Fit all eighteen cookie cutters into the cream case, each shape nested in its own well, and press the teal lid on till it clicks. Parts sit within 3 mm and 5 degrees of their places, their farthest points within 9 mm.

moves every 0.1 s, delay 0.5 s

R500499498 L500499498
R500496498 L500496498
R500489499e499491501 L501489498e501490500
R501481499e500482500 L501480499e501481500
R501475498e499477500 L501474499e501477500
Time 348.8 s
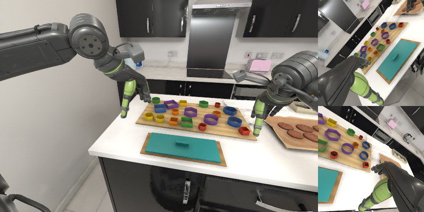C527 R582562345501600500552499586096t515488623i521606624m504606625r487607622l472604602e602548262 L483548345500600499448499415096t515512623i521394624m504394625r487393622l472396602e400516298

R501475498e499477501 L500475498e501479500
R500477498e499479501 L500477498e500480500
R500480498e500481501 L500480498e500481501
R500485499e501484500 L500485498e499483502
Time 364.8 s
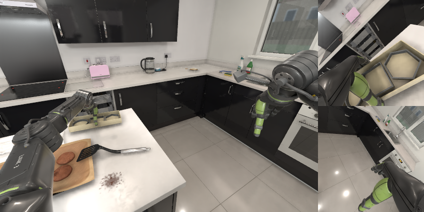C528 R582562344501600500552500586096t515488623i521606624m504606625r487607622l472604602e603548261 L404609427498600503535504406096t516516621i521391623m504393625r487393621l472401605e413563325

L502493495
L502496497
hold
hold
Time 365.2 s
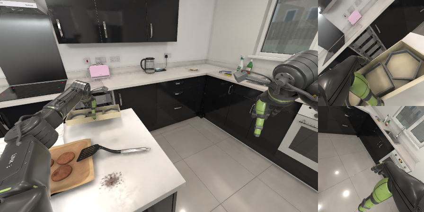C528 R582562344501600500552500586096t515488623i521606624m504606625r487607622l472604602e603548261 L405597425498600504535504406096t515516621i521391623m504393625r488393621l472401605e410559323

L504497495
L508497491
L514497486
L521496481
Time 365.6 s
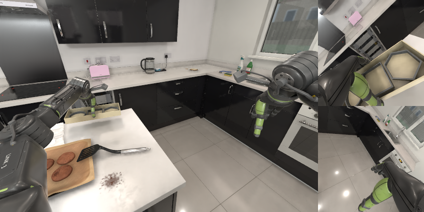C528 R582562344501600500552500586096t515488623i521606624m504606625r487607622l472604602e603548261 L406595424498600503535504406096t515516621i521391623m504393625r488393621l472401605e409559323

L530496474501499500500t499483503r500505501
L536496468501498500500
L540497465
L542497464500499499500
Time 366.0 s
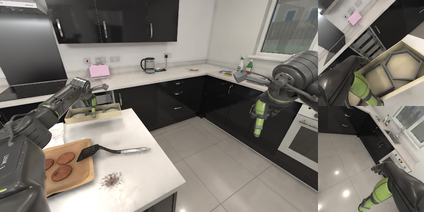C528 R582562344501600500552500586096t515488623i521606624m504606625r487607622l472604602e603548261 L408595422498600503535504406096t515516621i521391623m504393625r488393621l472401605e406559321

L543497464500498499500r500507502
L543497464
L543497463500498500500
L543497463
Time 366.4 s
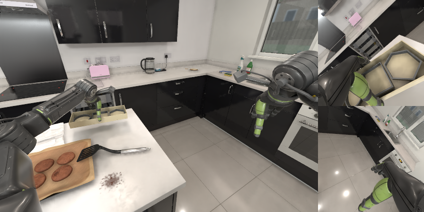C528 R582562344501600500552500586096t515488623i521606624m504606625r487607622l472604602e603548261 L421595410498600504536505407096t515516621i521391623m504393625r488393621l472401605e399559314

L544497463499499499500
L544497464499498499500e512500513
L544497463500498499500e516500516
L544497463t497484503r500506502e521503518
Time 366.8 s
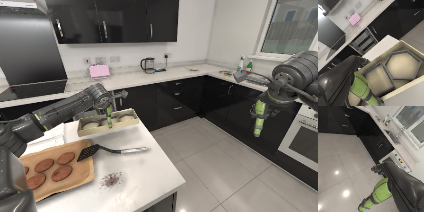C528 R582562344501600500552500586096t515488623i521606624m504606625r487607622l472604602e602548261 L440595395499600505539505408096t516516621i521391623m504393625r488393621l472401605e398560313

L544498463500499500500e525505521
L544498464500498499500e531503523
L544500464e534501523
Re499499501 L544503464499499500500e538491523
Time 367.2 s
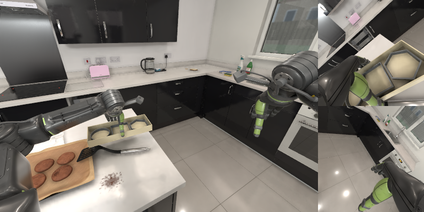C528 R582563344501600500552500586096t515488623i521606624m504606625r487607622l472604602e602548261 L459596379499600505541505409096t516516621i521391623m504393625r488393621l472401605e403560318

Re499498501 L543506465499499500500e540481521
Re499499500 L539509467500499499500e539479517
L531509473e536485512
L523508479500499500500e530491509
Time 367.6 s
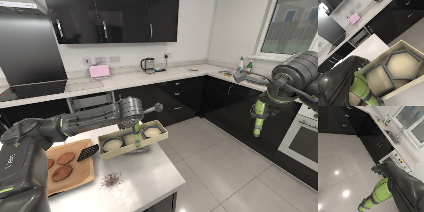C528 R582563344501600500552500586096t515488623i521606624m504606625r487607622l472604602e602548261 L477596363500600506543506410096t516516620i521392623m504394625r488393622l472401605e415561327

L515505486t496483503i500517505m500509501r501505501e520494506
Re498504502 L509503491e513495503
L505501495e507495501
Le503498500
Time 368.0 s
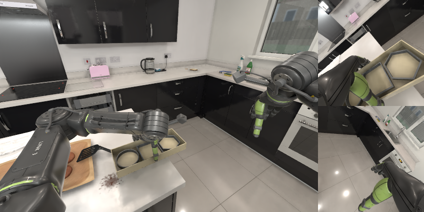C528 R582562344501600500552500586096t515488623i521606624m504606625r487607622l472604602e602547261 L494599349500600506545505411096t516516620i521392623m504394625r488393622l472401605e431554335

hold
hold
hold
hold
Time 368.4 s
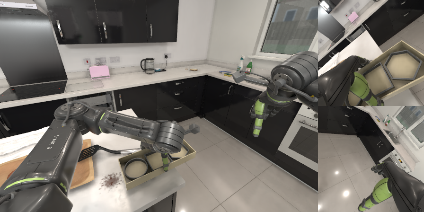C528 R581562344501600500552500586096t515488623i521606624m504606625r487607622l472604602e601548262 L499603344500600506546506411096t515516620i521391623m504394625r488393622l472401605e438551336

L500498499
L500498499
L500498499t498484503i499517505r500506502
hold
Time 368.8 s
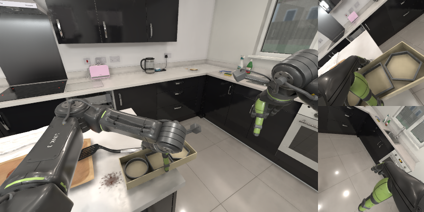C528 R581562344501600500552500586096t515488623i521606624m504606625r487607622l472604602e602548262 L500602344500600506546505411096t514516620i521391623m504394625r488393622l472401605e438551336

hold
hold
B497502500
B493504500
